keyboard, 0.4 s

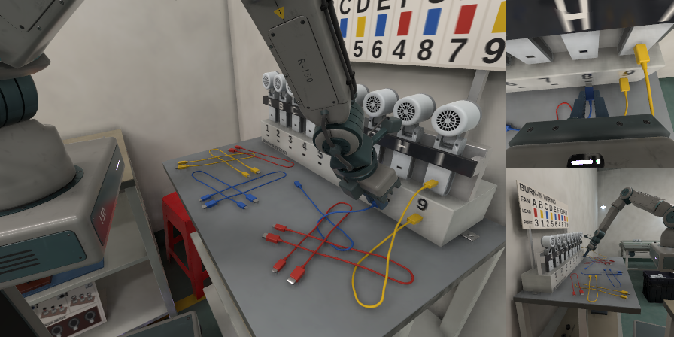R 236 321 439, 50 82 27, 47 0 -88, 15. Camera 1173, -3 46 88, 100 7 0

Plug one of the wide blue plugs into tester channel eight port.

> d15 f1 w7 x14
